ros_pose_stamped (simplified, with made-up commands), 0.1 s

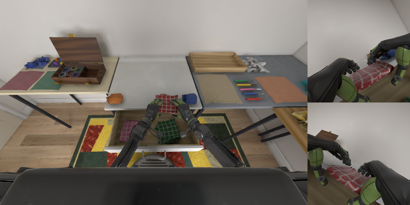R 449 -129 779, 58 47 -67, 68 17 71, 80, tips 15 -1 125, 21 94 126, 4 95 125, -13 95 122, -28 95 107. L 450 -49 781, 58 -46 -67, -68 16 -71, 80, tips 15 1 125, 21 -94 125, 4 -94 125, -12 -95 121, -28 -95 107. Base. Head 0 55. Camera 92 -2 1362, 57 0 -82, 0 -100 0
right_pose: {position: {x: 0.4490, y: -0.1290, z: 0.7787}, orientation: {x: 0.513, y: 0.757, z: 0.388, w: 0.118}}
right_gripper: {position: 0.0801}
right_thumb: {thumb_x: 0.0148, thumb_y: -0.0009, thumb_z: 0.1247}
right_index: {index_x: 0.0208, index_y: 0.0938, index_z: 0.1257}
right_middle: {middle_x: 0.0038, middle_y: 0.0947, middle_z: 0.1255}
right_ring: {ring_x: -0.0128, ring_y: 0.0947, ring_z: 0.1219}
right_little: {little_x: -0.0278, little_y: 0.0953, little_z: 0.1069}
left_pose: {position: {x: 0.4500, y: -0.0492, z: 0.7812}, orientation: {x: -0.516, y: 0.753, z: -0.391, w: 0.120}}
left_gripper: {position: 0.0802}
left_thumb: {thumb_x: 0.0150, thumb_y: 0.0008, thumb_z: 0.1246}
left_index: {index_x: 0.0208, index_y: -0.0944, index_z: 0.1255}
left_middle: {middle_x: 0.0043, middle_y: -0.0944, middle_z: 0.1251}
left_ring: {ring_x: -0.0124, ring_y: -0.0950, ring_z: 0.1215}
left_little: {little_x: -0.0277, little_y: -0.0955, little_z: 0.1068}
base: {forward: 0.0000, left: 0.0000, turn_left: 0.000}
head: {pan: -0.002, tilt: 0.961}

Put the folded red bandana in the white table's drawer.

right_pose: {position: {x: 0.4632, y: -0.1287, z: 0.7796}, orientation: {x: 0.514, y: 0.755, z: 0.389, w: 0.118}}
right_gripper: {position: 0.0807}
right_thumb: {thumb_x: 0.0148, thumb_y: -0.0013, thumb_z: 0.1244}
right_index: {index_x: 0.0208, index_y: 0.0932, index_z: 0.1257}
right_middle: {middle_x: 0.0038, middle_y: 0.0943, middle_z: 0.1248}
right_ring: {ring_x: -0.0127, ring_y: 0.0941, ring_z: 0.1215}
right_little: {little_x: -0.0283, little_y: 0.0951, little_z: 0.1070}
left_pose: {position: {x: 0.4641, y: -0.0490, z: 0.7821}, orientation: {x: -0.516, y: 0.753, z: -0.391, w: 0.121}}
left_gripper: {position: 0.0801}
left_thumb: {thumb_x: 0.0150, thumb_y: 0.0013, thumb_z: 0.1245}
left_index: {index_x: 0.0209, index_y: -0.0939, index_z: 0.1254}
left_middle: {middle_x: 0.0043, middle_y: -0.0946, middle_z: 0.1251}
left_little: {little_x: -0.0277, little_y: -0.0956, little_z: 0.1070}
head: {pan: -0.004, tilt: 0.961}
